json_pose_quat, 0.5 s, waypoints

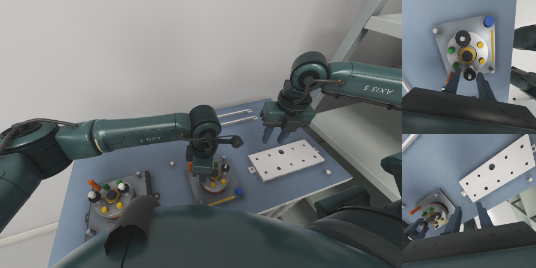R 327 -325 170, 0 0 -100, -36 -93 0, 35. L 330 -108 90, 0 0 -100, -92 39 0, 37. Base. Camera 104 -25 530, 64 -21 -74, -32 -95 0
{"right": {"position": [0.327, -0.325, 0.170], "rotation": [0.002, -0.984, 0.181, 0.002], "gripper": 0.035}, "left": {"position": [0.330, -0.108, 0.090], "rotation": [0.000, 0.551, -0.835, 0.002], "gripper": 0.037}, "base": [0.000, 0.000, 0.000]}

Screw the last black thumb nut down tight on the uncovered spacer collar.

{"right": {"position": [0.326, -0.325, 0.170]}, "left": {"rotation": [0.001, 0.543, -0.840, 0.001], "gripper": 0.000}}
